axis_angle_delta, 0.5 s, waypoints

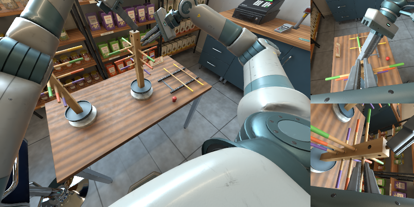R 724 -304 1126, 53 59 -62, 70 12 71, 9. L 718 -256 1211, 6 -64 -77, -100 -10 0, 9. Base. Camera 122 -40 1422, 54 -30 -79, -49 -87 0

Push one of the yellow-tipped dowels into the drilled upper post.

right position: -0.1 0.1 -0.1; rotation: 0.61 0.22 0.76 0.2; gripper: 2.6
left position: 0.0 0.0 0.0; rotation: -0.11 -0.99 -0.06 0.1; gripper: 0.0
base: 0.0 0.0 0.0
